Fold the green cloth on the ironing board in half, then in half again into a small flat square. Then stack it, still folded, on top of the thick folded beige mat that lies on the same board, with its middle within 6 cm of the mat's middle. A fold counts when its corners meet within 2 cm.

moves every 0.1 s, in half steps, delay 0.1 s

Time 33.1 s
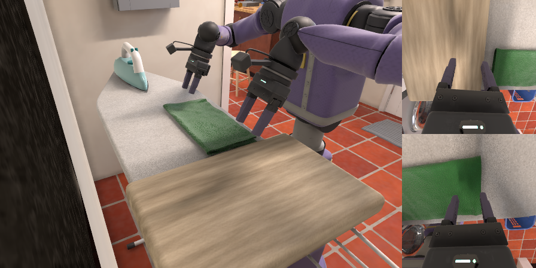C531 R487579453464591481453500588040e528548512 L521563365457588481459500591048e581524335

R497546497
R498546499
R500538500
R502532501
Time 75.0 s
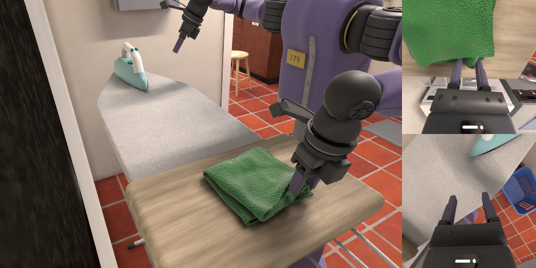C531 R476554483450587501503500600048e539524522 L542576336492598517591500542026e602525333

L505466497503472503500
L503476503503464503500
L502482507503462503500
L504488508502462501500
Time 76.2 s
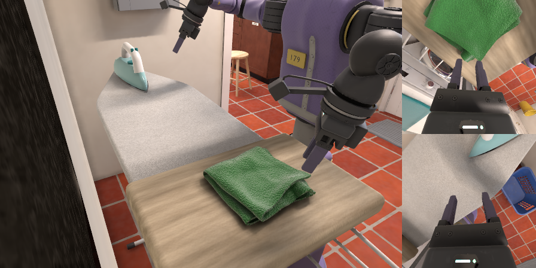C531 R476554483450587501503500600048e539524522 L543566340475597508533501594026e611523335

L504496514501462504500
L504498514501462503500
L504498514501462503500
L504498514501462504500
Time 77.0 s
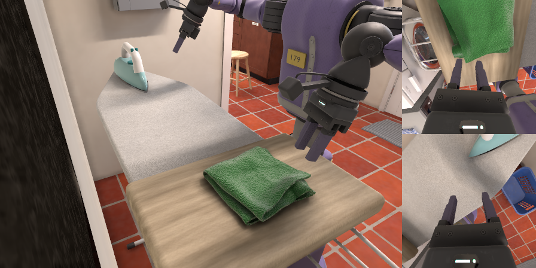C531 R476554483450587501503500600048e539524522 L544565346470595493478500598026e612524336

L506498515501462504500
L504498512501472504500e489494496
L504500506499486502500e491494495
L504500501
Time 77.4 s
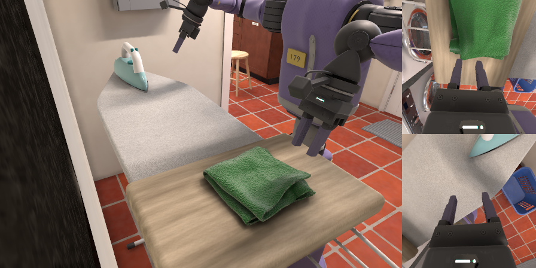C531 R476554484450587501503500600048e539524522 L544565349471594484453500588026e610523335

hold
hold
L506520500504500495496
L513542500506500489500
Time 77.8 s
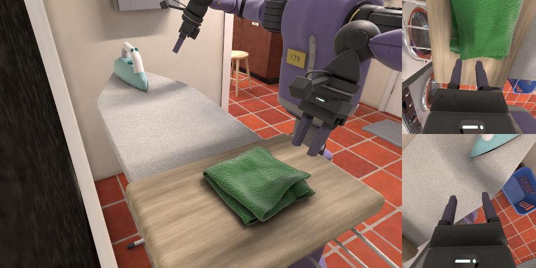C531 R476554484450587501503500600048e539524522 L544565349471594484452500588026e610523335

L515552499507502485500
L513552498506500487500
L511542499504500493500
L508530501503500497500
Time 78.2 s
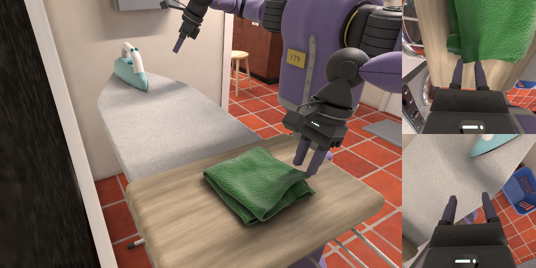C531 R476554483450587501503500600048e539524522 L547577348481598489452500588022e609525335

L504526499
L502524501
L502514501
hold
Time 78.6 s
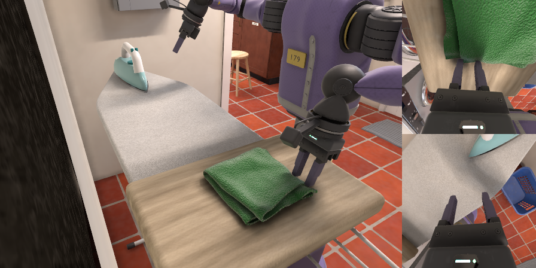C531 R476554484450587501503500600048e539524522 L547583348482598490452500588022e608527335

hold
L503502499500500500490
L503502499500500500490
L502500501500500500491
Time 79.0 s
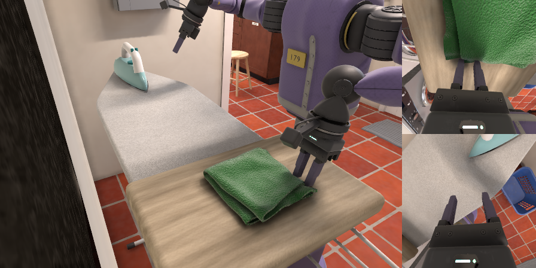C531 R476554484450587501503500600048e539524522 L547583348482598490452500588018e608527335

L502500501500500500494
hold
hold
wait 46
L496480494
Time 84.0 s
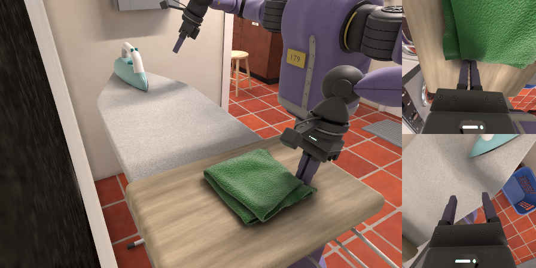C531 R476554484450587501503500600048e539524522 L547583348482598490452500588004e608527335

L489462488499500502500
L487456483
L484456480499500504500
L479458476496500505500
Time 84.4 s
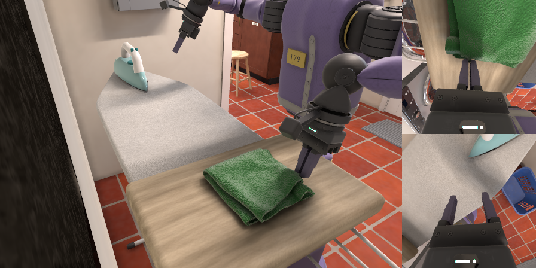C531 R476554483450587501503500600048e539524522 L545576346481598490452500588003e608525334

L480468472496500505500
L497498484499500502500
L517526499501500498500
L525536506
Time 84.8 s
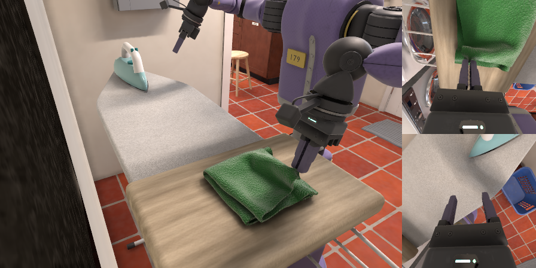C531 R476554483450587501503500600048e539524522 L541571341479597489452500588003e607524334

L521532507501500498500
L511518504
hold
hold
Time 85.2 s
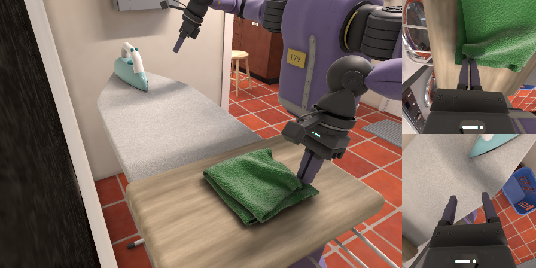C531 R476554484450587501503500600048e539524522 L545577342480597489453500588003e609526335

L504498501
hold
L504500501
L511504506
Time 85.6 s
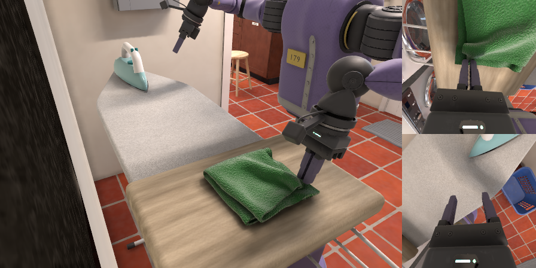C531 R476554484450587501503500600048e539524522 L545577342480597489452500588003e609526335

L520506511
L516504508
hold
hold
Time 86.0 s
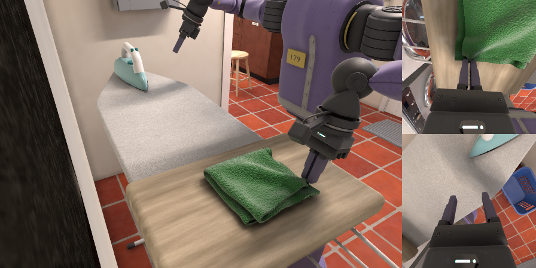C531 R476554484450587501503500600048e539524522 L548578344480597489453500588003e612526335

hold
hold
hold
L503500499
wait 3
L502498501500500500527
hold
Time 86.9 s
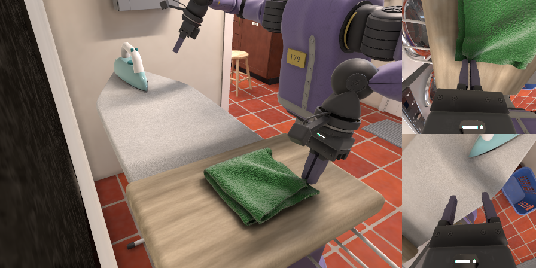C531 R476554484450587501503500600048e539524522 L548579344480597489452500588003e612526335

hold
hold
hold
hold
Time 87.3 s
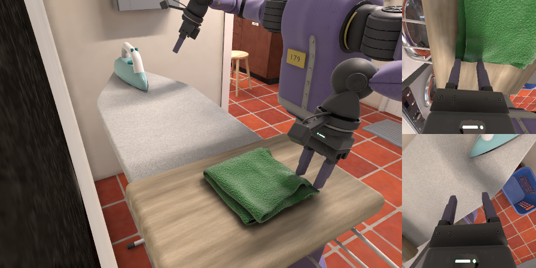C531 R476554484450587501503500600048e539524522 L548579344480597489452500588030e611526335

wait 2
L504490501
L506470502499500502500
L502456501498500506500
L494450500496500507500
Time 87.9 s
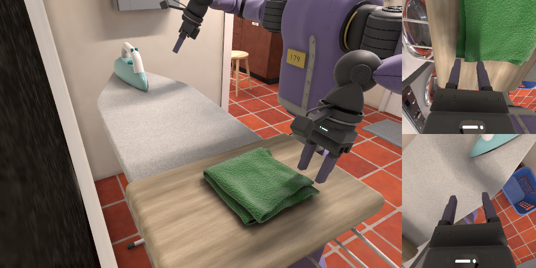C531 R476554483450587501503500600048e539524522 L548576344479597489453500588030e612525335

L477448499495500509500
L453448495494500513500
L437448492492500516500
L431448492490500518500
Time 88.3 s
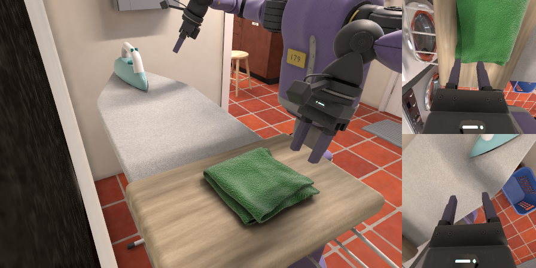C531 R476554483450587501503500600048e539524522 L540563343471594484453500588030e609523335

L437452492490500518500
L451462494493500515500
L472476497497500509500
Re497500497 Le493480502
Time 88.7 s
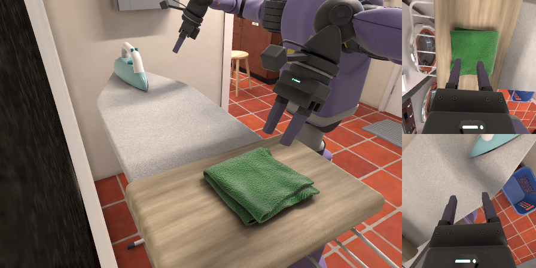C531 R476555484450587501503500600048e539524522 L528554341461590479452500588030e599521333

L501496498
hold
hold
L517494512501500498538
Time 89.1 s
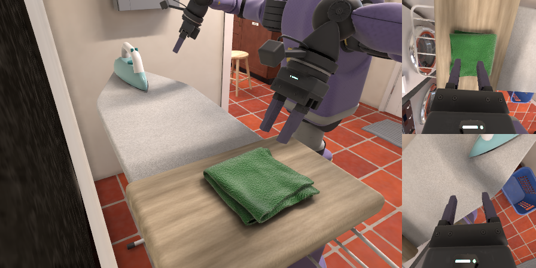C531 R476554484450587501503500600048e539524522 L527553341460589479453500588030e599519333

L536488525502500494500
L552484534505500491500
L558482541506500489500
L549484536505500491500
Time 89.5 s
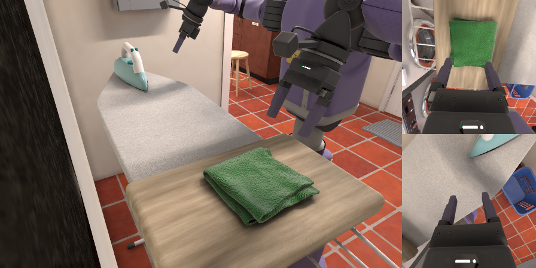C531 R476555484450587501503500600048e539524522 L533551346464591481453500588063e602518334

L536488525504500493500
L521494513502500494500
hold
hold
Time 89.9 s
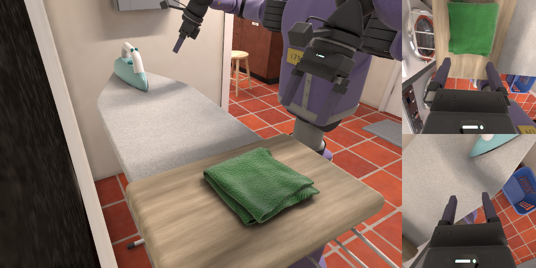C531 R476554484450587501503500600048e539524522 L541548352468593483453500588068e604517334

hold
L508524494503498497460
L515550486504498495460
L518568483504498495460
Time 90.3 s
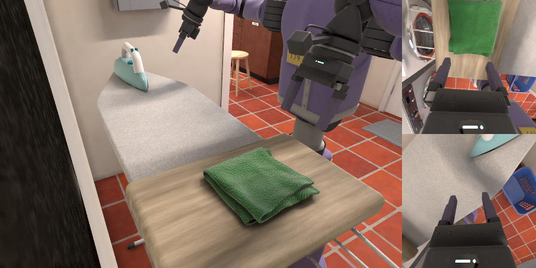C531 R476555484450587501503500600048e539524522 L542552351470594484452500588068e605518334

L519576481504498493460
L520576479504496493469
L519574481503496492500
L515560486502498494500
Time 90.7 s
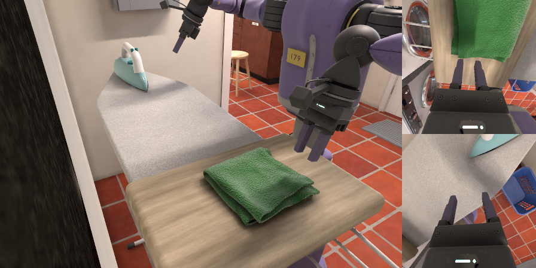C531 R476554484450587501503500600048e539524522 L545569346475596486450500587019e610523335

L509544492
L505536497
L504530499500500500500
L502516501
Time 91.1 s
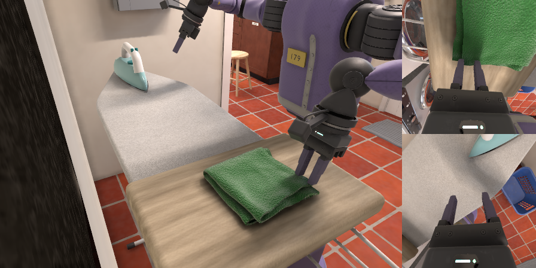C531 R476554483450587501503500600048e539524522 L547579345478597487449500586019e611525335

L502504501
hold
hold
L502502501
hold
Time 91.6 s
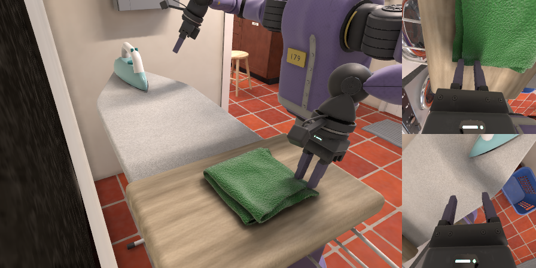C531 R476554484450587501503500600048e539524522 L547581345478597487450500586019e611526335

L502502501
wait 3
L502500501500500500491
L502500501500500500491
L502500501500500500492
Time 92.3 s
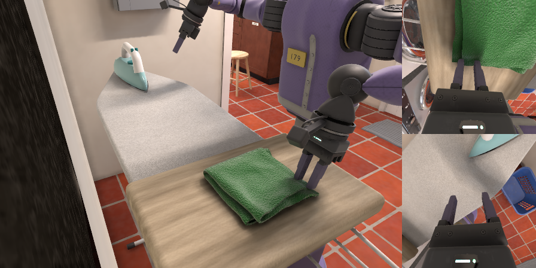C531 R476554484450587501503500600048e539524522 L547581345478597487449500586015e610526335

L503500499500500500495
L503500499500500500495
hold
hold
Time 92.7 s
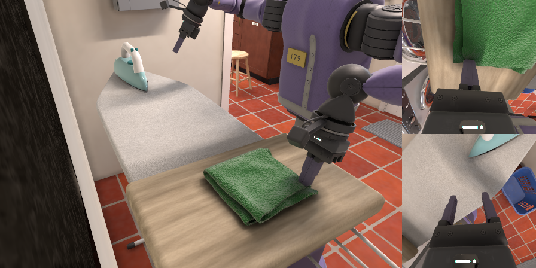C531 R476554484450587501503500600048e539524522 L547581345478597487449500586000e611526335

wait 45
L502484501
L501468503499500502500
L501464503
L502468501499500502500
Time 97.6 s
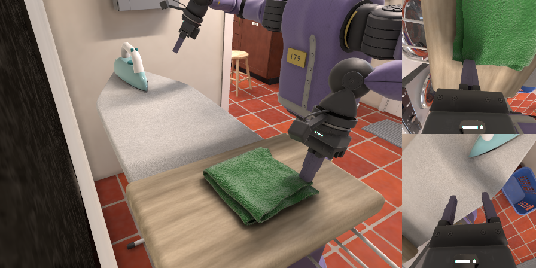C531 R476554483450587501503500600048e539524522 L547578345477596487450500586000e611525335

L502482501
L502494501
hold
hold
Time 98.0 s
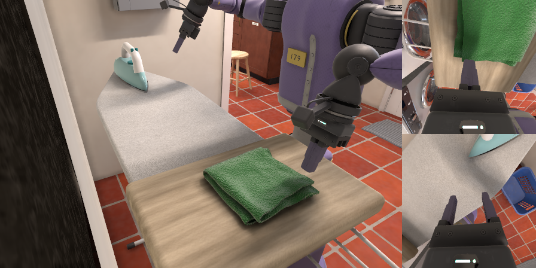C531 R476554484450587501503500600048e539524522 L547573345476596486449500586000e612524335

L498480506499500502540
L494458513499502504540
L490442516496502505540
L488434517496502507540
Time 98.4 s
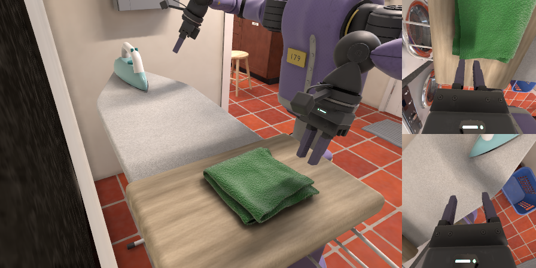C531 R476554483450587501503500600048e539524522 L545567347475596486450500587023e611524335

L487430519496504507538
L487430519498504506500
L489442515499502504500e477476499
L492458510499500504500
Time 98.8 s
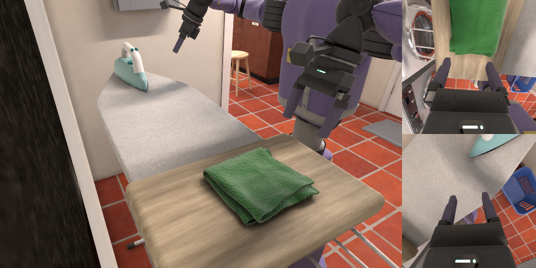C531 R476554484450587501503500600048e539524522 L542552350470594484452500588068e607520334

L498476506
hold
hold
hold
R513500479499496497460 L503502499500500500460
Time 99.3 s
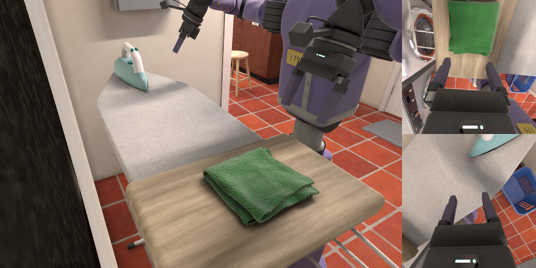C531 R476554484450587501503500600048e539525522 L541548352469593483452500588068e604517334

R526500454496492494460 L503504497500500500460
R536500430494488492460 L504508495500500500460
R546500414492486491463 L506510496500500500461
R551500405489484488500 L506512496
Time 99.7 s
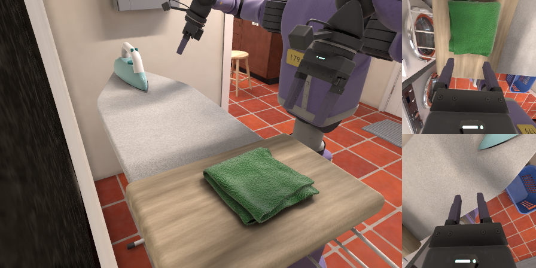C531 R481555474454589497497502600023e535524521 L541549351469593483452500588048e605518334

R551502403489484488500 L506512496501500498500
R551502403489484488500 L506510496
R551500403489482488500 L506510496
R550500403490482486500 L506510496
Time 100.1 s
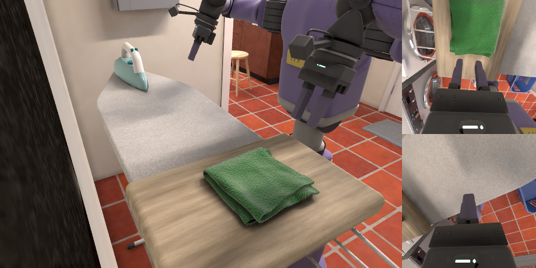C531 R491555454462591486487510599000e523522514 L542552350470594483452500588023e606519334

R550500403490484486500 L506510496
R553500404489484488500e439488425 L506510496501498498500
R555500407489482488500e446488423 L506510496
R555500407489482488500e452492412 L506510496
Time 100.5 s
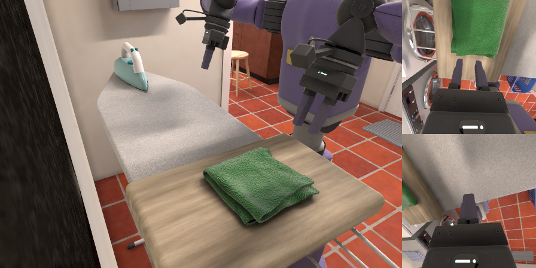C531 R502556432473593475476518595000e508520499 L543555349471594483452500587023e607520334

R553500404487484487500e458496410 L506510496
R553500404487484487500 L505510497
R553500406489484488500 L505512497503500499500
R552504408489484488500 L505514497
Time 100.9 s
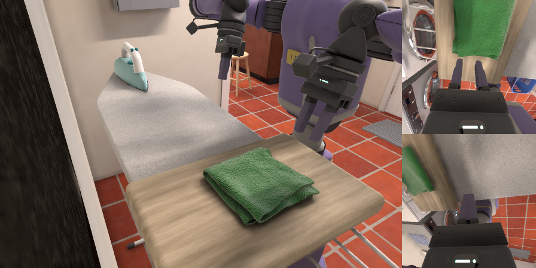C531 R513556412485593466466528590000e499519479 L543557347471594483451500587023e609521335

R550508407489482488500 L505516497
R546514414489484488500 L505518497
R541522421491486489500 L505522497501498498500
R537528426493486489500 L505524497
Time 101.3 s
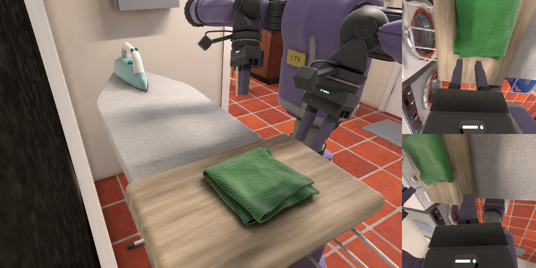C531 R524558391498591459459536583000e497522459 L544561346471595485451500587023e611522335

R534532429493488489500 L503526497
R532536431493488489500e517526442 L505530497
R531536432494488492500 L504530499500498500500
R527530444496490492500 L504524499
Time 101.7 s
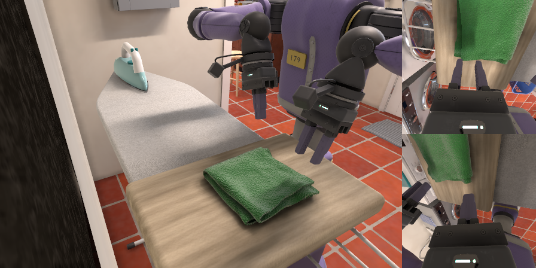C531 R531566375510590457454543578000e500527445 L545568345473595485450500587023e612524335

R521524456496492492500 L503518499
R512514477 L502510501501500498500
hold
hold
